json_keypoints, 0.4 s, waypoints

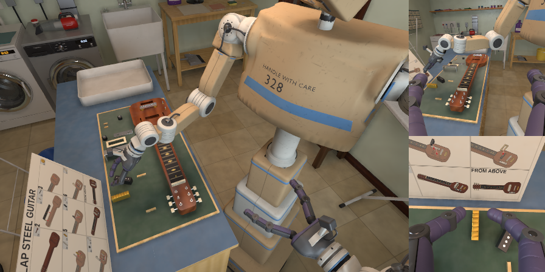R 573 -386 152, 61 -29 -74, -42 -91 0, 27, tips 0 -22 146, 0 21 146. L 381 129 372, -25 -97 -7, -97 25 0, 126, tips 0 75 146, 0 -74 147. Base. Camera 707 207 888, -51 -48 -71, -68 73 -1
{"right": {"points": [499.2, -352.3, 240.1, 582.7, -365.2, 151.7, 562.9, -407.7, 151.6], "thumb": [0.0, -22.3, 145.7], "index": [0.0, 21.1, 146.3]}, "left": {"points": [411.2, 245.0, 380.2, 310.3, 147.5, 372.2, 451.7, 110.7, 371.7], "thumb": [0.0, 74.6, 146.0], "index": [0.0, -74.1, 146.5]}, "base": [0.0, 0.0, 0.000]}

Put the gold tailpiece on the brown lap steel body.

{"right": {"points": [498.2, -351.2, 168.3, 582.7, -363.4, 80.5, 562.1, -407.6, 80.3], "thumb": [0.0, -23.2, 145.7], "index": [0.0, 22.3, 146.3]}, "left": {"points": [411.3, 245.0, 380.3, 310.4, 147.5, 372.3, 451.8, 110.7, 371.6]}}
